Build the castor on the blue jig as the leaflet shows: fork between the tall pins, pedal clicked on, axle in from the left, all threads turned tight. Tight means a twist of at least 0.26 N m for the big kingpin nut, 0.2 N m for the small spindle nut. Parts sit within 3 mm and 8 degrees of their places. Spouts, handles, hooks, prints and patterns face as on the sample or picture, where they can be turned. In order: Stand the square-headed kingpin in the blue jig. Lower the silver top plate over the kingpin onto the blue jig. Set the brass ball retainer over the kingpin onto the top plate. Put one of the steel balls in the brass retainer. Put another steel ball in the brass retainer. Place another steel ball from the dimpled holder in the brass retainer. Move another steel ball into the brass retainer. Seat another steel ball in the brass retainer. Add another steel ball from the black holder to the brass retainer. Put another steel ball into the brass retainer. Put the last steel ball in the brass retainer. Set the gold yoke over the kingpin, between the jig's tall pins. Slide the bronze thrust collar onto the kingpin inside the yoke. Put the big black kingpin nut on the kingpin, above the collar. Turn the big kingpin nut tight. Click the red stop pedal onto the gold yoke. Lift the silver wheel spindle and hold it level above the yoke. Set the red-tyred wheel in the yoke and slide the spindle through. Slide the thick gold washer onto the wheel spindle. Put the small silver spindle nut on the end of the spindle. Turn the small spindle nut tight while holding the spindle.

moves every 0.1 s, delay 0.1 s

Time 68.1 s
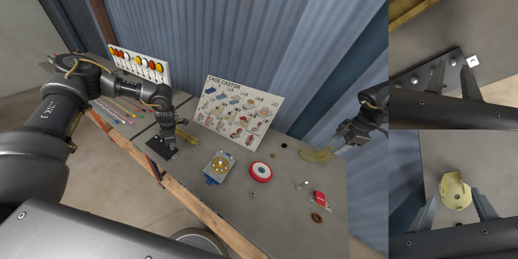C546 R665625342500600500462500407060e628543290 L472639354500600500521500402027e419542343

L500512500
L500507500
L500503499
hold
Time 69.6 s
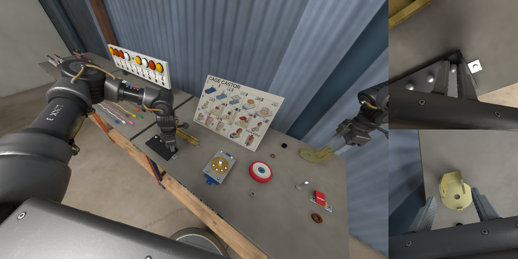C546 R665625342500600500462500407060e628543290 L472644354500600501521501402015e420545343

L531477488500491500500e527483502
L545478483499487501500
L552481481499485500500
L554484481500484500500
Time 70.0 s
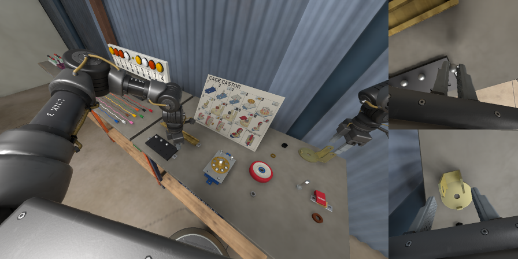C546 R665624342500600500462500407060e629543290 L483635350500600501532501405015e429538344

L553484481500484500500
L553484480500484500500e553486494
L553485480500484500500e553482490
L554484480500484500500e551486488
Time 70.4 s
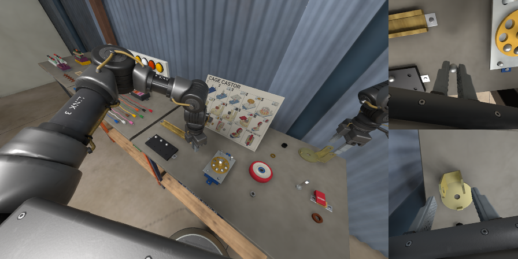C546 R665624342500600500462500407060e628543290 L505629342500600500553500415015e449535343

L554485480500484499500e549493486
L554487481500485499500e548495484
L552493482500485500500e550493479
L542507484500487500500e543502482
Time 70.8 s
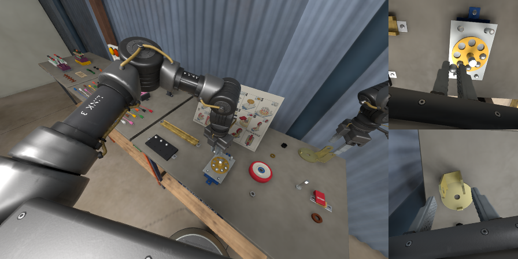C546 R665625342500600500462500407060e628543290 L527623334500600500570500429015e470531337

L526526490501492500500e529517490
L511536496
L502535500500499499500
L499528501e500525504
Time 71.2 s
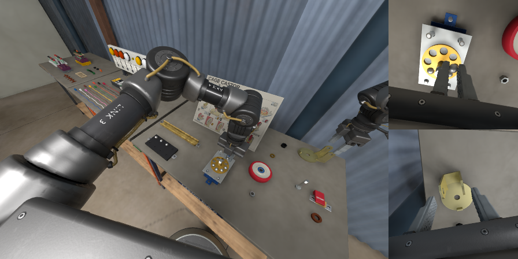C546 R665625342500600500462500407060e628543291 L539631330499600500579501438015e484537333

L499519500
L500510499
L500504500
L500501500
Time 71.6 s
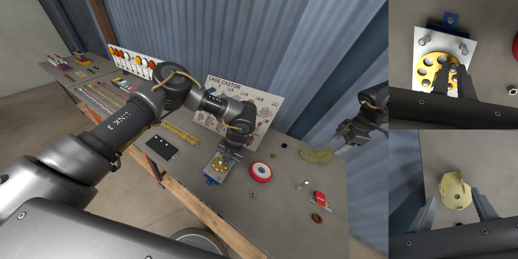C546 R665625342500600500462500407060e628543290 L540640330500600500579500439015e485544333

hold
hold
L500500500500500500510
L500500500500500500504
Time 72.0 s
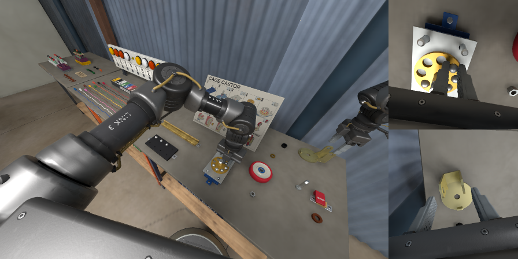C546 R665625342500600500462500407060e628543290 L540640330500600500579500439015e485544333

L500495500
L499487500
L499474500
L498460500
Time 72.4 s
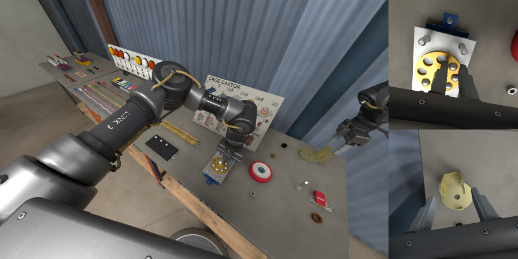C546 R665625342500600500462500407060e628543290 L539638330500600500579500439019e484543333

L487458504500497500508
L470471512500493500500
L454487519500490500500
L448501522500489500500
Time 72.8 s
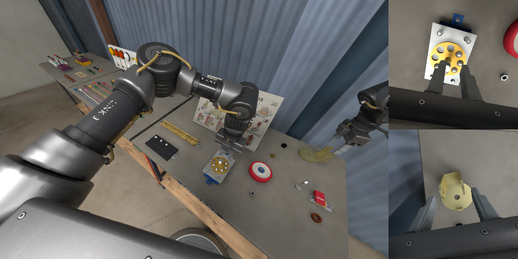C546 R665625342500600500462500407060e628543291 L534623332500600501582500442026e476533336

L446508522500488500500
L447510521500488501500
L447510521499488501500e452503509
L447510521499488500500
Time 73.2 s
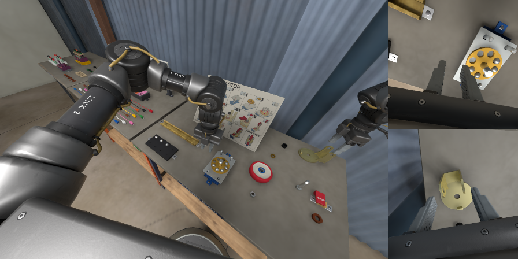C546 R665625342500600500462500407060e629543290 L513625341500600501590500457027e456534342

L447510522500487500500
L447510522500488500500
L447510521500488500500
L448510521500488500500
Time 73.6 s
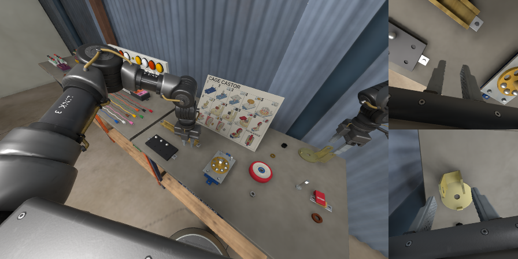C546 R665624342500600500462500407060e629543290 L491629350500600500596500473027e435536344

L449511521500488500500
L451513520500489501500
L460515516500491501500e471506494
L475516510500494500500
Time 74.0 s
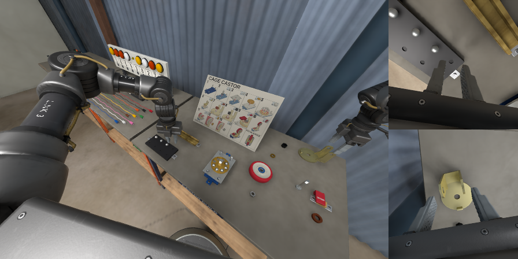C546 R665624342500600500462500407060e628543290 L470634359500600500599500490027e417540342

L488512505
hold
hold
hold
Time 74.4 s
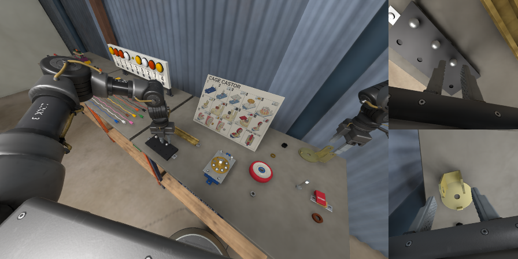C546 R665624342500600500462500407060e628543290 L463638361500600500600500495027e412542341

hold
L500505500
L500511500501500501500
L500514500
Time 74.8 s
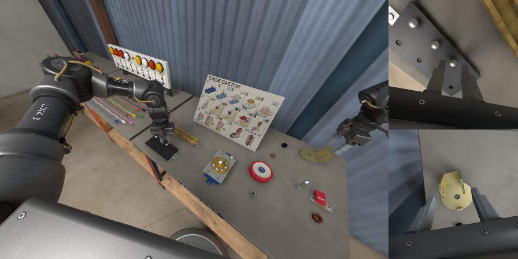C546 R665624342500600500462500407060e628543290 L463639361500600500600500495027e412542341

L500513500
hold
L500503499
hold
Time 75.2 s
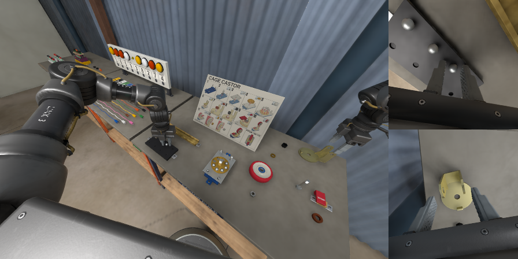C546 R665624342500600500462500407060e628543290 L463644361499600501600501495027e413546342

hold
hold
L500500500500500500485
hold
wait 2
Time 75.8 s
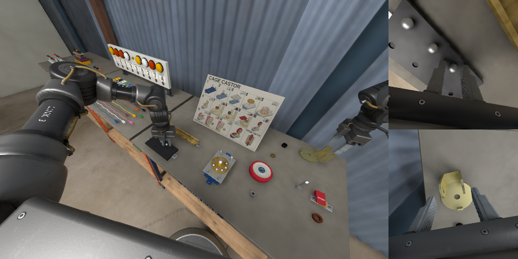C546 R665624342500600500462500407060e628543290 L463644361499600501600501495020e413546342

hold
hold
L501496500
L502490499
L512485496500499500500
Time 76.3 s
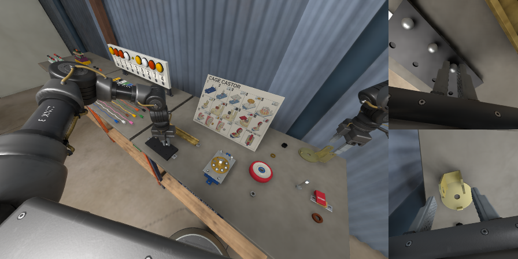C546 R665624342500600500462500407060e628543290 L463643361499600501600501495015e413545342

L527485490500497500500
L541487485500497500500
L549491483500497500500
L551495482499497500500
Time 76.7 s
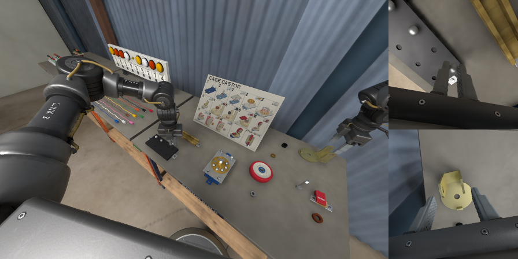C546 R665624342500600500462500407060e629543290 L475637357500600501600500498015e420543343

L550496482499497500500e547497504
L550496482500497499500
L550496482501496499500
L551496481500496499500e550496496
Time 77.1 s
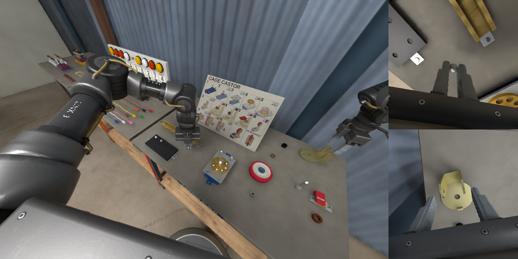C546 R665624342500600500462500407060e628543290 L496636349500600500600500503015e439542345

L550496482500497500500e551490493
L550495482500497500500e551492490
L550496482500497500500
L549497482500497499500
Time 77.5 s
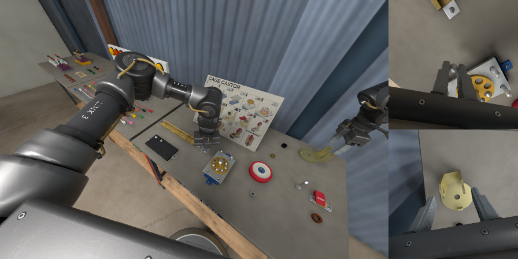C546 R665625342500600500462500407060e628543290 L517635342500600500600500508015e459540342

L548500483500497499500
L539505485500497500500
L526511490
L512513496
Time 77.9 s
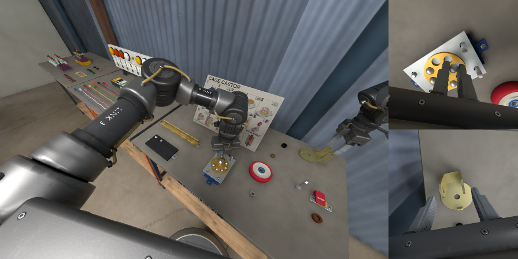C546 R665625342500600500462500407060e628543290 L535635336500600500599500512015e477542337

L503513499
L499509501
L499504500
hold
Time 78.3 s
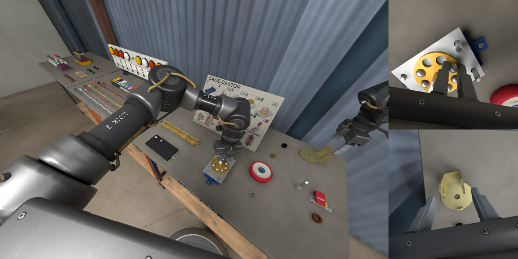C546 R665625342500600500462500407060e629543290 L537640335500600500599500512015e481546335

hold
L500500500500500500510
L499500500500500500504
L499497500
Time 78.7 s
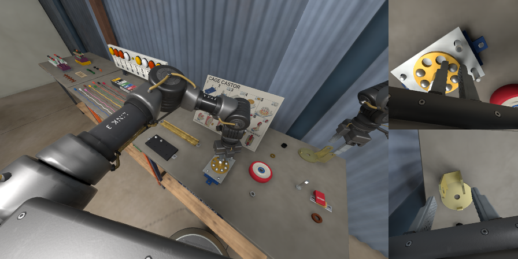C546 R665625342500600500462500407060e628543290 L537640335500600500599500512024e481546335

L499490500
L494484502
L479481508500499500500
L464483515500498500508
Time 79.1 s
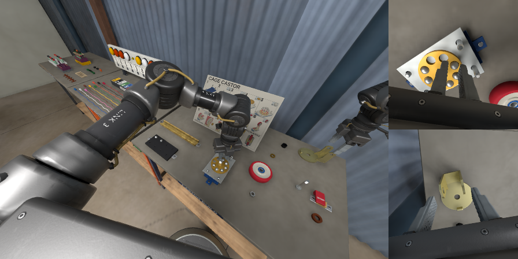C546 R665625342500600500462500407060e628543290 L535636336500600500599500512019e479544336

L454491519e455488515
L449497520500499500500e452493514
L449501520500499500500e451496512
L450502520500498500500e452498509
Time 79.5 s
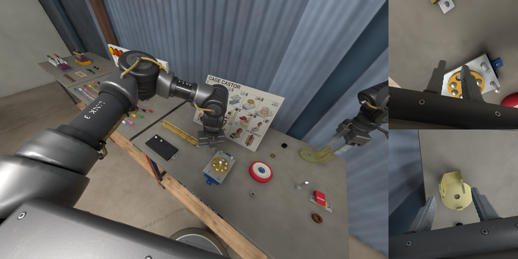C546 R665625342500600500462500407060e629543290 L516632343500600501599500514027e463539341

L450502520e453497506
L449502520500498500500
L449501520
L449502520499498500500
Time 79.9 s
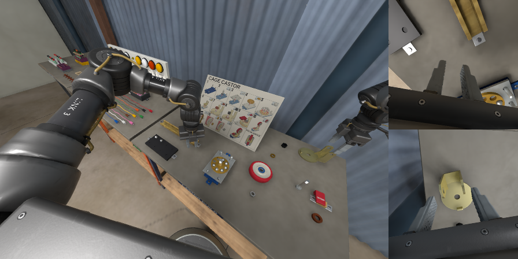C546 R665624342500600500462500407060e628543290 L495633352501600501599499517027e443538344

L450502520
L450502520500498501500
L449502521
L449503521e462498492
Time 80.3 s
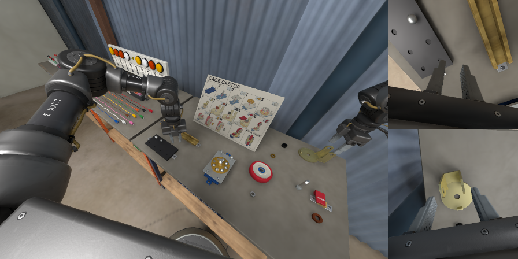C546 R665624342500600500462500407060e628543290 L475634360500600500598500519027e424539343

L452505519500498500500e465498491
L458508516
L473510511
L486510506
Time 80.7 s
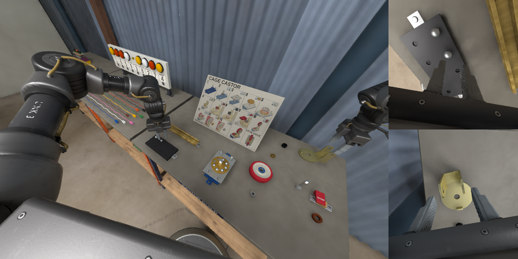C546 R665624342500600500462500407060e629543290 L456636367500600500598500521027e410539340

L495506502
hold
hold
hold
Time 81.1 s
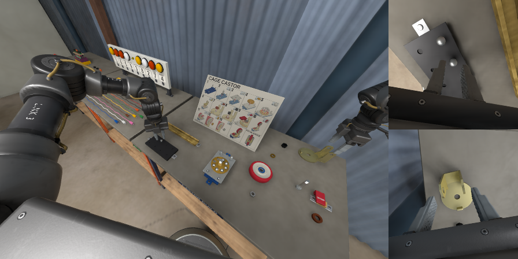C546 R665624342500600500462500407060e628543290 L454639368500600500598500521027e408541340

L500505500
L500511500
L500514500
L500513500
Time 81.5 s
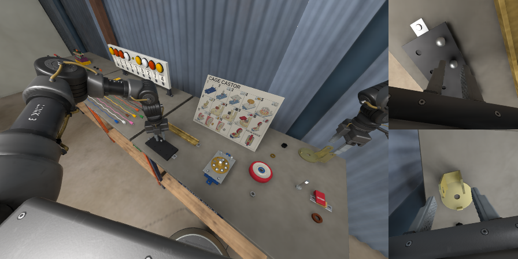C546 R665624342500600500462500407060e628543290 L454641368500600500598500521027e408542340

hold
L500503499
hold
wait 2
L500499500500500500485
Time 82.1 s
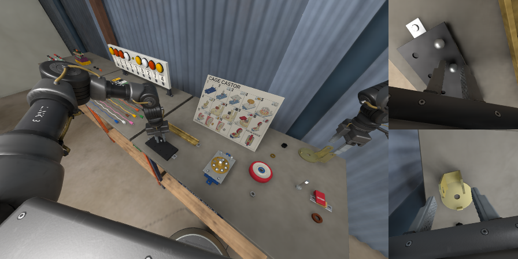C546 R665624342500600500462500407060e628543290 L454644368500600500598500521027e409545340

hold
hold
L500500500
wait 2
L501496500
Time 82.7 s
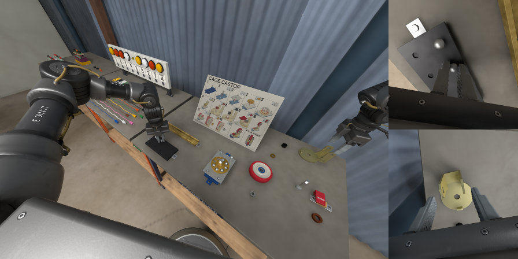C546 R665624342500600500462500407060e628543290 L454644368500600500598500521015e409545340

L503490499500499500500
L513485494500496500500
L529485487500492500500
L544488482500489500500
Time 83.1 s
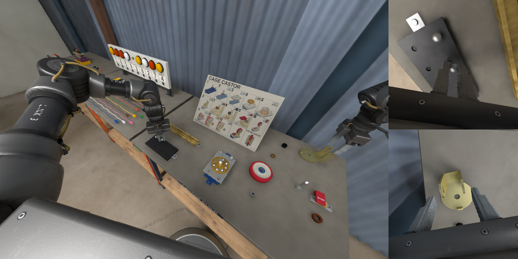C546 R665624342500600500462500407060e629543290 L458640367500600500597500525015e410543340

L550492479500487500500e537498509
L552495478500487500500e540498508
L552496478500487500500
L551496479500487500500
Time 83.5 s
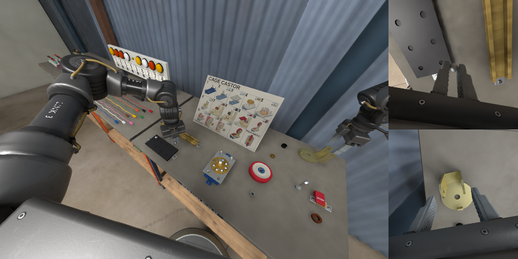C546 R665625342500600500462500407060e628543290 L478637358500600501591500541015e423541343

L552495478500486499500
L551496479500486499500e547500500
L552496479500487500500e551492497
L552496479500487500500e553492494
